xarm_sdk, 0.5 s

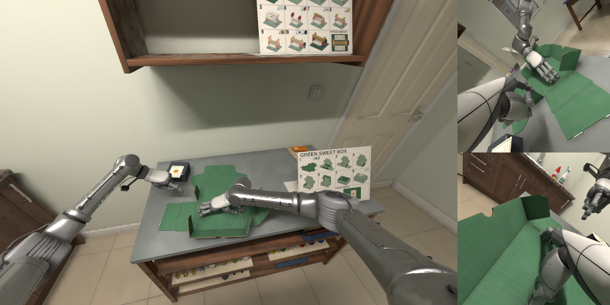R 578 36 -6, 2 0 -100, 0 100 0, 104, tips 6 -40 114, 24 142 112, 6 143 112, -12 144 108. L 661 287 107, 18 -12 -98, -3 99 -12, 0, tips 27 -85 102, 31 -119 131, 6 -43 74, -11 -41 64. Base. Camera 138 -2 717, 81 -2 -59, -3 -100 0
right.set_servo_cartesian([578.4, 35.8, -6.0, 180.0, 1.1, -179.9])
right.set_gripper_position(850)
right.move_thumb(5.7, -39.8, 114.1)
right.move_index(24.5, 142.1, 111.7)
right.move_middle(6.4, 143.1, 111.8)
right.move_ring(-11.5, 143.6, 107.9)
left.set_servo_cartesian([660.7, 286.7, 107.0, -172.8, 9.8, -177.1])
left.set_gripper_position(0)
left.move_thumb(27.2, -85.4, 101.7)
left.move_index(30.8, -118.5, 131.4)
left.move_middle(5.7, -42.6, 73.5)
left.move_ring(-10.7, -40.6, 63.5)
base.move(0.0, 0.0, 0.0)

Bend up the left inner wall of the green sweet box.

right.set_servo_cartesian([577.2, 34.1, -21.8, 179.6, -0.1, -179.8])
right.move_thumb(6.7, -28.8, 123.1)
right.move_index(24.5, 142.9, 111.9)
right.move_middle(3.4, 130.1, 119.8)
right.move_ring(-11.5, 143.7, 107.8)
left.set_servo_cartesian([611.2, 389.7, 55.1, -174.3, 0.3, -179.7])
left.move_thumb(27.7, -85.1, 101.6)
left.move_index(30.8, -118.3, 131.5)
left.move_middle(6.3, -42.4, 71.4)
left.move_ring(-10.7, -40.4, 63.8)
